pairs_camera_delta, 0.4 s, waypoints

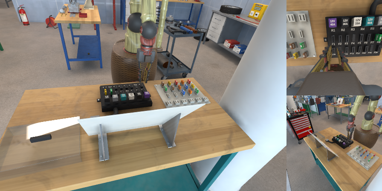R -2 -100 939, -11 79 60, -96 8 -27, 20. Camera 606, 9 -78 -61

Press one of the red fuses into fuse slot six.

position x=+132 y=-27 z=+60 rotation rx=+0.5 ry=+0.8 rz=-1.0
